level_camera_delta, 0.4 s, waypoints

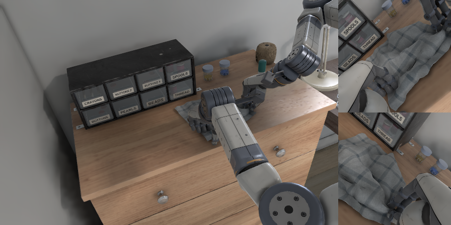R 189 538 662, -13 99 -4, -58 -4 81, 0, tips 15 44 122, 20 55 126, 4 50 124, -13 48 122, -28 50 109. L 55 540 560, 1 100 1, 21 0 -98, 40, tips 15 -19 124, 21 -74 125, 4 -75 125, -12 -75 122, -28 -76 109. Camera 558, -8 62 78, 99 12 0

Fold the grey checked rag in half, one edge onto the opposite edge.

Rt503517492i499485494m501496498r500500500l500500500 L500504500500500500501t500500500i500500500m500500500r500500500l500500500
